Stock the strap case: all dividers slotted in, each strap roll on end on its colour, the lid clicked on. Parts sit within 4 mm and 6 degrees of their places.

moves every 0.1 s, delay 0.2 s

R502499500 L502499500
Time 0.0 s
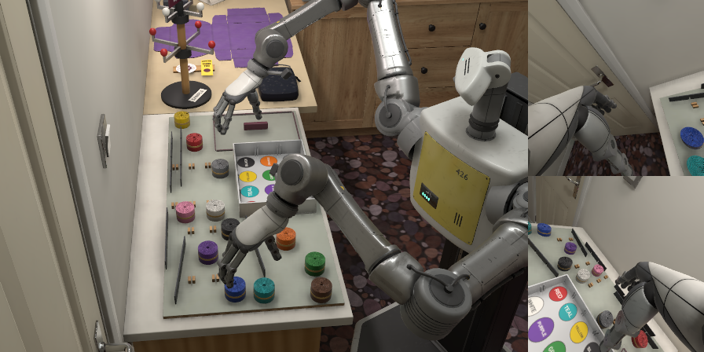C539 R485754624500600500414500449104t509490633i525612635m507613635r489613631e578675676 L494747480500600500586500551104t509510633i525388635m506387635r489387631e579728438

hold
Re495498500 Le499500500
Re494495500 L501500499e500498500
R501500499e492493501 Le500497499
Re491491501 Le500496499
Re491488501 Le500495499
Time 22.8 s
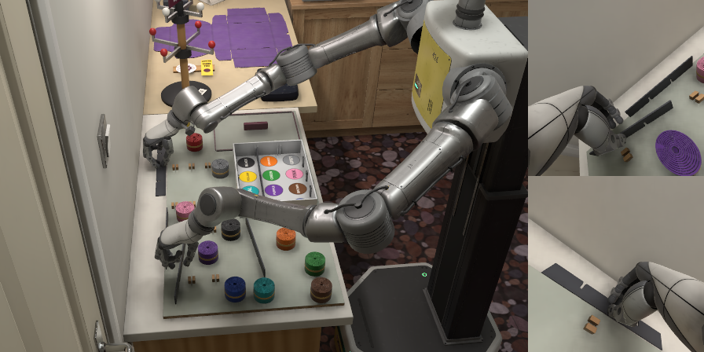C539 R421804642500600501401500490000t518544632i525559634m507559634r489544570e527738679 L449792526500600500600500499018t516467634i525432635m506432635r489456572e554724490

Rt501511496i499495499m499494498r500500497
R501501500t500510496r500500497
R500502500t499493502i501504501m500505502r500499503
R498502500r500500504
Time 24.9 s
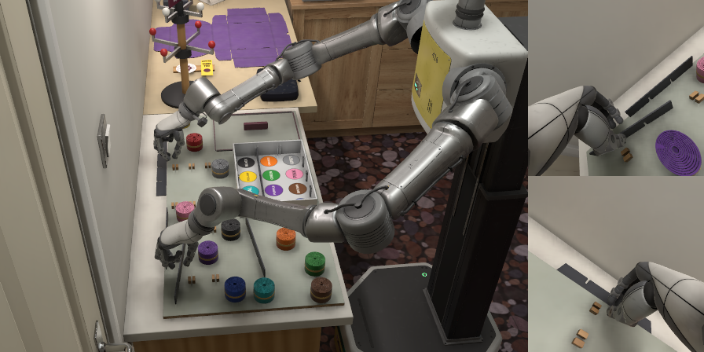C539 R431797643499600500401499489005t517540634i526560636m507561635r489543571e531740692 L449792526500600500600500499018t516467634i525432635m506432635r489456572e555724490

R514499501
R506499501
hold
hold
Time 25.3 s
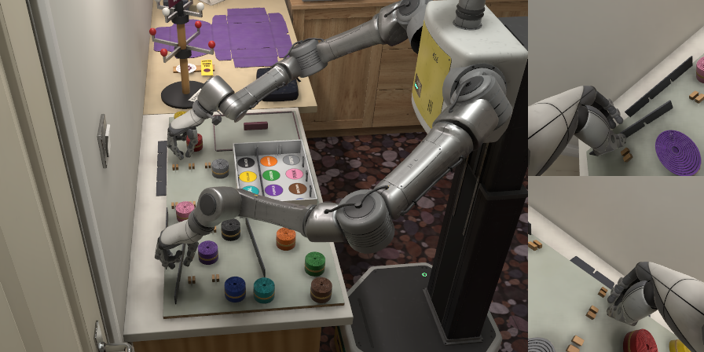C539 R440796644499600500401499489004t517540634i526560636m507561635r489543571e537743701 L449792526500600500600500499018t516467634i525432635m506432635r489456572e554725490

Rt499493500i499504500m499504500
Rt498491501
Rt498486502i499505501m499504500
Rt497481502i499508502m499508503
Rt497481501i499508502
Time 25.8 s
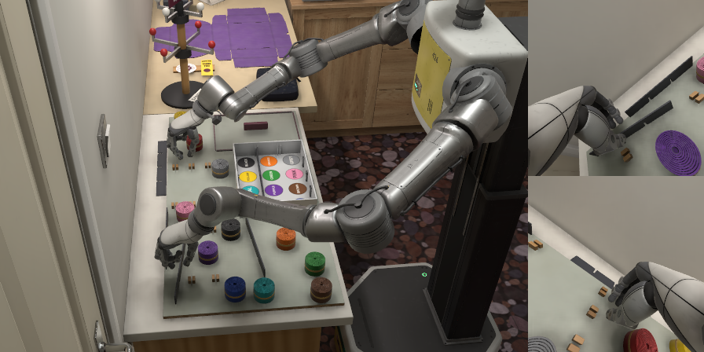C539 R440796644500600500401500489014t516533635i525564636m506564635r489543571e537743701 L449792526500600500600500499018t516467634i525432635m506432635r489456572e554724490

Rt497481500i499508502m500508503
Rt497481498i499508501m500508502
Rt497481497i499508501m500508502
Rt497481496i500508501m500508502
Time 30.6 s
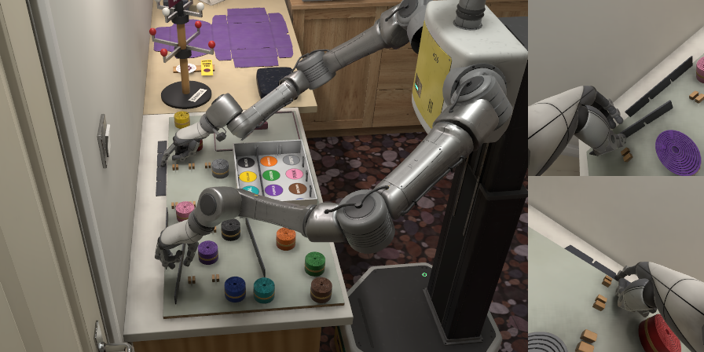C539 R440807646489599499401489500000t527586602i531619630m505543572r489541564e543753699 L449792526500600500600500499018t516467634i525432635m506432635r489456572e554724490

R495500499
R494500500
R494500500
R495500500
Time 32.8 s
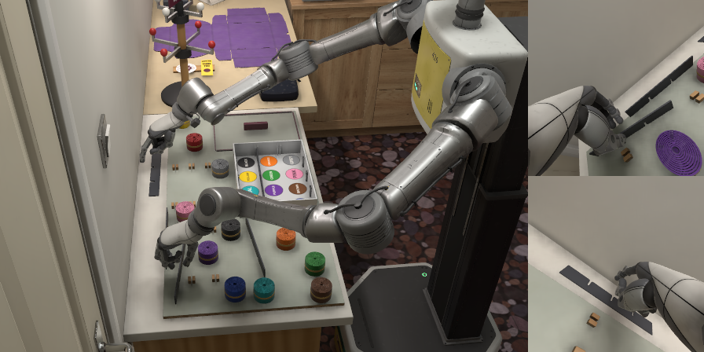C539 R425796641500600500400500490000t527586602i531618631m506543571r489541564e528738687 L449792526500600500600500499018t516467634i525432635m506432635r489456572e555724490

Rt492469527i492498502m500501501r500501501
Rt487443534i491493504m501501504r500501504
Rt486426524i490493503m501503507r500502506
Rt490440508i493496502m501502506r500502506
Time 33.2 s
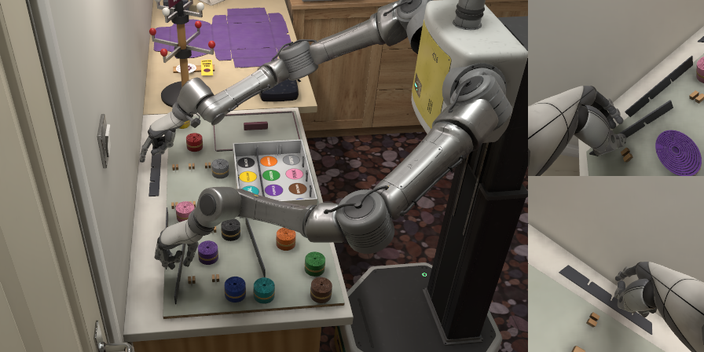C539 R425796641500600500400500490000t525577612i528618632m506543571r489541564e528738687 L448792526500600500600500499018t516467634i525432635m506432635r489456572e554724490

Rt494462498i495499500m500502505r500502504
Rt497479496m500501503
Rm500501502
Rt500498499i500498501
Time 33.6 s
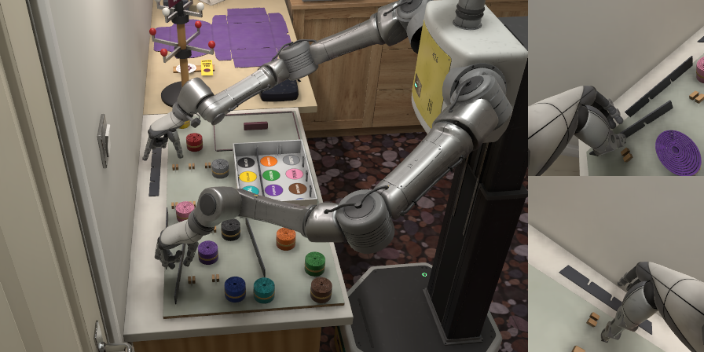C539 R425796641500600500400500490062t510501636i517612635m507546578r489543571e528738687 L449792526500600500600500499018t516467634i525432635m506432635r489456572e554724490

Rt501505500i500494501
Rt502508500i500492501
Rt502509500i500491500
Rt502510500i500490500
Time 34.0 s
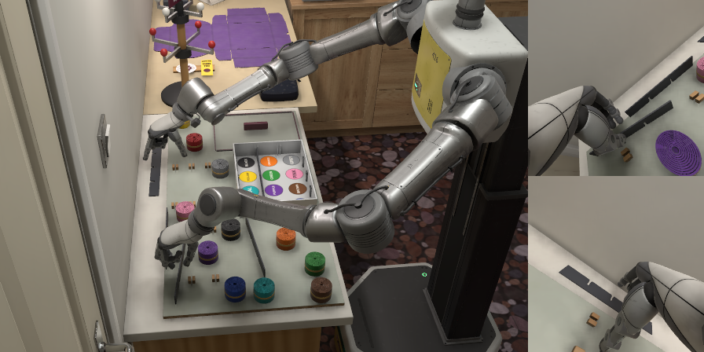C539 R425796641500600500400500490068t509494634i517609635m507547580r489544571e528738687 L449792526500600500600500499018t516467634i525432635m506432635r489456572e554724490

Rt502510497i500490498
Rt502511494i499490495
Rt503510491i500490492
Rt502510491i500490490
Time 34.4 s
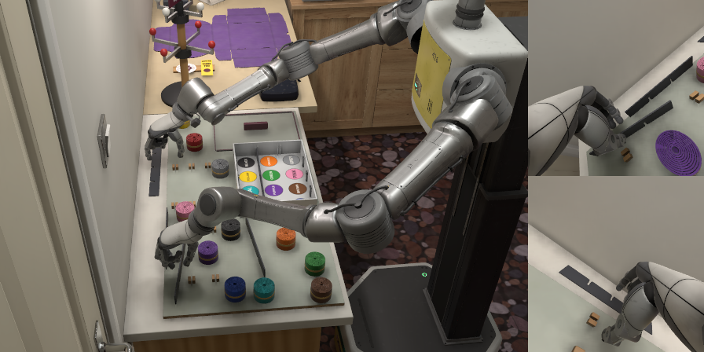C539 R425796641500600500400500490048t511507633i517596635m507547580r489544571e528738687 L449792526500600500600500499018t516467634i525432635m506432635r489456572e554724490

Rt502510494i500490493
Rt502508497i501491496
Rt499499503i500499501m500500499
Rt498493503i500499500m500501500
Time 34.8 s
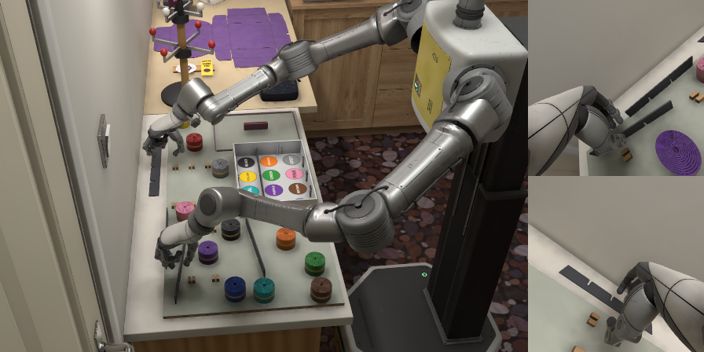C539 R425796641500600500400500490028t515520623i516582624m507547580r489544571e528738687 L449792526500600500600500499018t516467634i525432635m506432635r489456572e554724490

Rt499496499i500498500m500501500
Rt500502497m500500501
hold
Rt501504499
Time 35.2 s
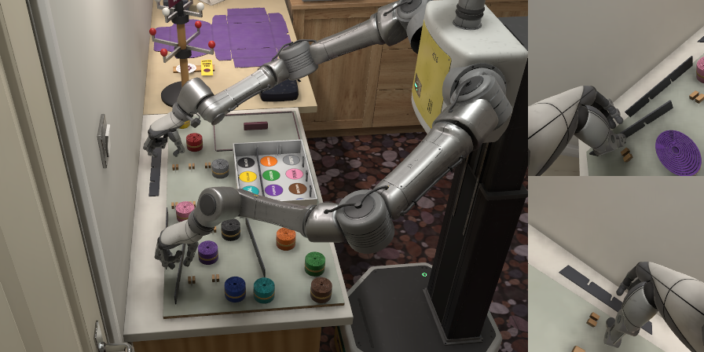C539 R425796641500600500400500490029t514518625i517578624m507548580r489544571e528738687 L449792526500600500600500499018t516467634i525432635m506432635r489456572e554724490

Rt501504500
Rt501504500
Ri501496499m500500499
Rt500506499i501492498m500500496r500500497
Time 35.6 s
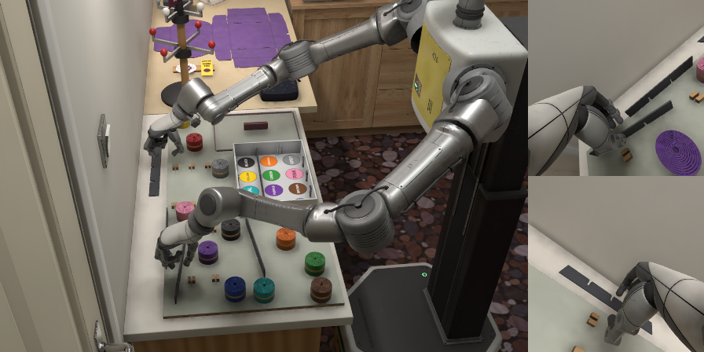C539 R425796641500600500400500490023t515523622i517576624m507547581r489544571e528738687 L449792526500600500600500499018t516467634i525432635m506432635r489456572e554724490

R500499500t500501500i500499500m500500499r500499500
R499500500i499503501m500500501r500500501
R498500500
R498500500
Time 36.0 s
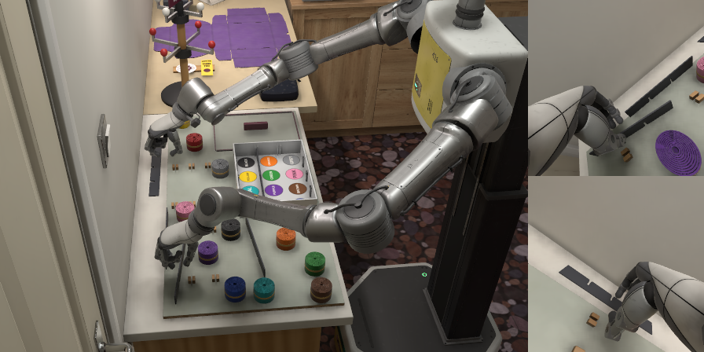C539 R425796641500600500400500490015t516527622i518571622m507547578r489543570e528738687 L449792526500600500600500499018t516467634i525432635m506432635r489456572e554724490

R498501500i500501500
R498501500
R498501500
R497501500
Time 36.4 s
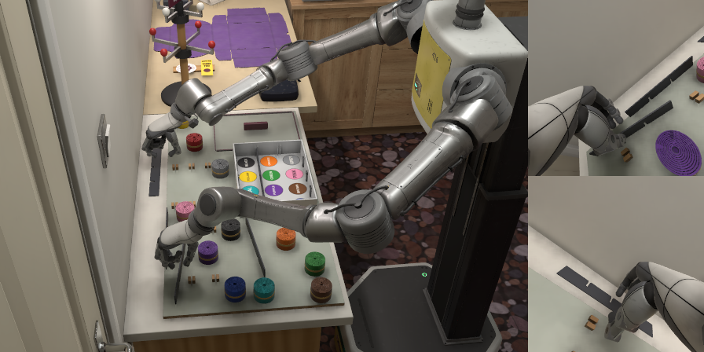C539 R423797641500600500400500490019t516526622i517575624m507547580r489544572e528737685 L449792526500600500600500499018t516467634i525432635m506432635r489456572e554724490

R497502500
R497501500
R497501500
R497501500
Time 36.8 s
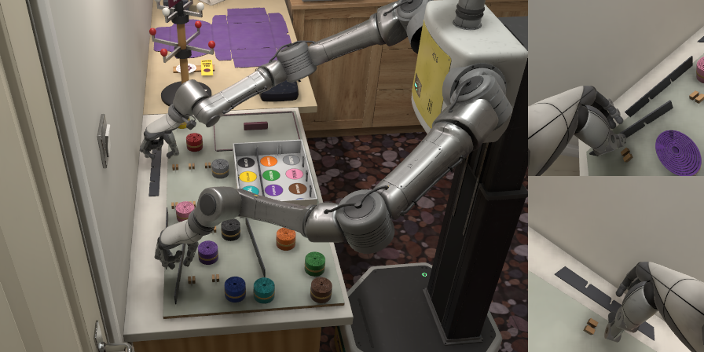C539 R422798641500600500400500490019t516526622i517576624m507547580r489544572e527737683 L449792526500600500600500499018t516467634i525432635m506432635r489456572e554724490

R498501500500500500500
R498501500
R498501500
R498501500
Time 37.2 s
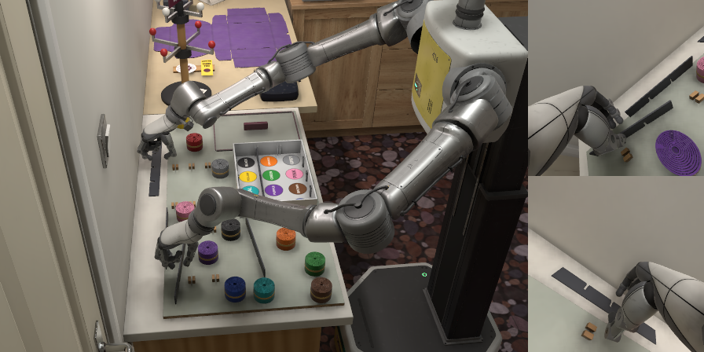C539 R420799640500600500400500490019t516526622i517576624m507547580r489544572e526736680 L449792526500600500600500499018t516467634i525432635m506432635r489456572e554724490

R499500500
R499500501
hold
hold
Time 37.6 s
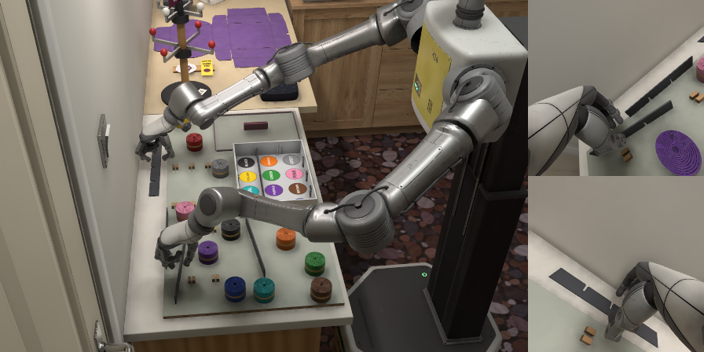C539 R418800640500600500400500490019t516526622i517576624m507547580r489544572e525735677 L449792526500600500600500499018t516467634i525432635m506432635r489456572e555724490

R502499500
hold
hold
hold
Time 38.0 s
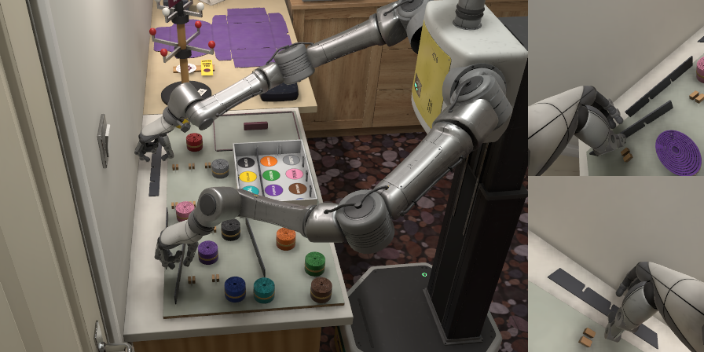C539 R418800640500600500400500490019t516526622i517576624m507547580r489544572e525735677 L449792526500600500600500499018t516467634i525432635m506432635r489456572e555724490

hold
hold
R503498501
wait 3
R500505500t500501500i500498500
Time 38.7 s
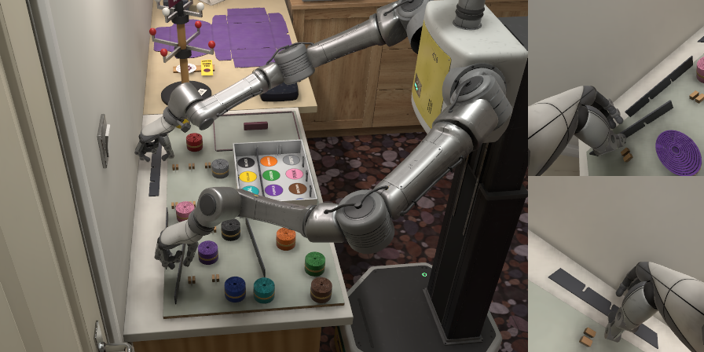C539 R418800640500600500400500490019t516526622i517576624m507547580r489544572e525735677 L449792526500600500600500499018t516467634i525432635m506432635r489456572e555724490

R499512500t500505499i500495498m500500498r500500498
R500514499t500502500i500498500m499500500r500500499
R501511500m500500501r500499500
R501508501t500498500i500502501m500500501r500500501
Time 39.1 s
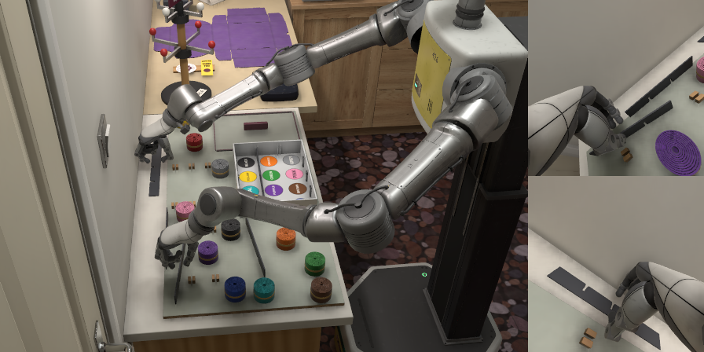C539 R417802640500600500400500490017t516527622i517574623m507547580r489544571e525735674 L449792526500600500600500499018t516467634i525432635m506432635r489456572e555724490

R501506501t500499500i500503500
R502503501
hold
Ri499504501
